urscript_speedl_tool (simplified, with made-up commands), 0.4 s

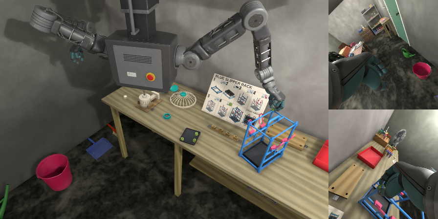R 606 784 963, 0 100 -1, 71 0 -70, 12, tips 16 34 124, 24 60 125, 5 61 126, -11 43 55. L -586 625 1309, -1 100 0, 56 1 83, 26, tips 15 -26 124, 24 -68 126, 6 -67 125, -10 -40 66. Base. Camera 1078, -2 63 78, 100 3 0

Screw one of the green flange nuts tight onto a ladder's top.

right: speedl(in_tool([0.000, 0.000, -0.004, 0.00, 0.00, -0.28]), a=5)
right: rq_move(186)
right: set_thumb([-0.003, -0.019, 0.001])
right: set_index([0.000, 0.019, 0.000])
right: set_middle([0.001, 0.018, 0.001])
right: set_ring([0.000, -0.003, 0.013])
left: speedl(in_tool([0.000, 0.000, 0.000, 0.00, 0.00, 0.00]), a=5)
left: rq_move(184)
left: set_thumb([0.000, 0.000, 0.000])
left: set_index([0.000, 0.000, 0.000])
left: set_middle([0.000, 0.000, 0.000])
left: set_ring([0.000, 0.000, 0.000])
set_base([0.000, 0.000, 0.000])
